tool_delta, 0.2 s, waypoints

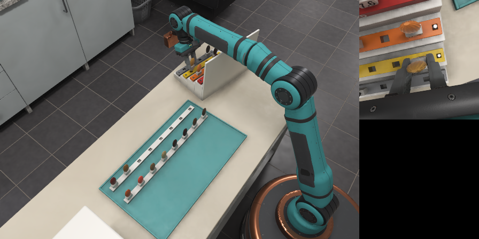R 61 994 1025, 22 94 -25, -75 0 -66, 25. Base. Camera 1096, 0 81 58, 100 0 0

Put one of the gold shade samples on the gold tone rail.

R499501501500500500492 B500500500
